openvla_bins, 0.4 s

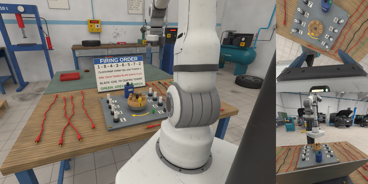R 91 -176 759, 0 92 40, 61 -32 72, 110. Base. Camera 475, 0 -91 -40

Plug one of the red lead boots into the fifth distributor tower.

130 147 126 111 154 143 146 128 128 128
